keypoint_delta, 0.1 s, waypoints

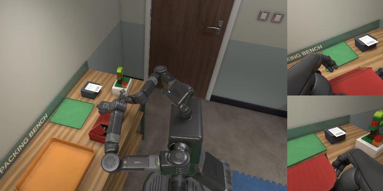R -161 1187 1077, -57 78 -25, -42 -1 91, 7, tips 16 37 123, 24 62 125, 6 56 123, -10 43 57, -22 42 51. L -208 1092 972, 2 92 38, 95 10 -31, 60, tips 15 -9 124, 24 -84 126, 6 -84 125, -10 -41 66, -21 -39 59. Base. Camera 1311, 1 70 71, 100 -2 0

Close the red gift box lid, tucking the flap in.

R500501500502500497498500505t500499500i500501500m500501500r500500500l501499501 L500500500495500501503501498t500499500i500501500m500501500r500500500l500501499 B500500500
